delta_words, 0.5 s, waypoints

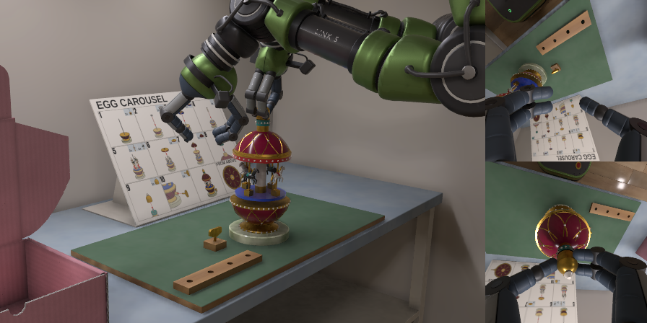R 44 166 1125, -15 99 -2, -39 -8 -92, 18, tips 0 -18 129, 12 17 130, -12 17 130. L -61 181 950, -9 94 33, -97 0 -26, 35, tips 0 27 129, 12 -26 131, -12 -25 130. Base. Camera 422, 1 22 98, 100 -3 0

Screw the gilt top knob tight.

R up 1 near 1 ccw 27 open 5t500497500i500503500m500503500 L away 1 open 1t500500500i500500500m500500500 B500500500
